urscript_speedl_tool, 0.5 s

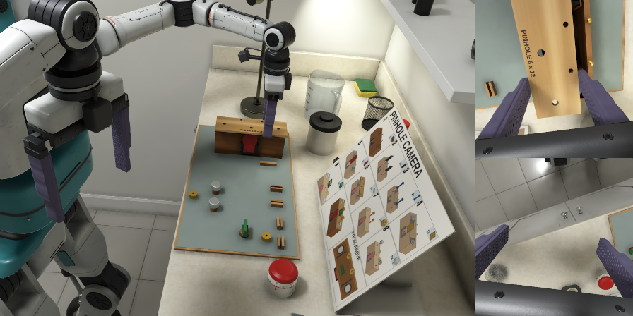R -187 458 510, 0 100 0, 50 0 86, 128. L 136 668 1041, 0 100 0, 4 0 100, 68. Base. Camera 789, 5 60 80, 100 -8 0

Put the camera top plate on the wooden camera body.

speedl(in_tool([0.000, 0.000, 0.000, 0.00, 0.00, 0.00]), a=5) # right
rq_move(0) # right
speedl(in_tool([0.000, 0.060, 0.018, 0.00, 0.00, 0.00]), a=5) # left
rq_move(139) # left
set_base([0.000, 0.000, 0.000])
